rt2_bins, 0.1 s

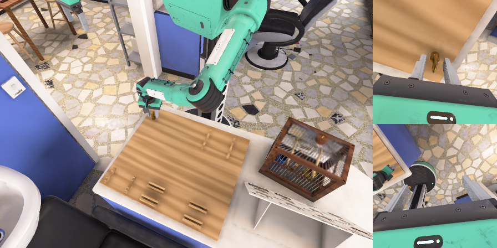R 475 -350 468, 0 0 -100, 0 -100 0, 110. L 429 -25 45, 0 1 -100, 49 -87 -1, 36. Base. Camera 840 585 930, -44 -39 -81, -65 76 -2

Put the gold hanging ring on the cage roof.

0 128 128 128 128 128 128 0 128 128 128 128 128 128 182 128 128 128
